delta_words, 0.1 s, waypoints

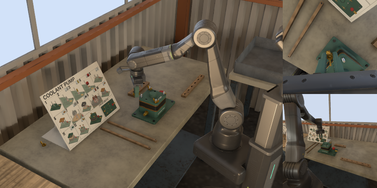R -12 1010 1528, -1 100 -1, -20 1 98, 14. Base. Camera 1169, 1 55 83, 100 -1 0

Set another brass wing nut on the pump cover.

R right 23 down 1 away 40 tipaway 1 cw 2 close 14 B500500500
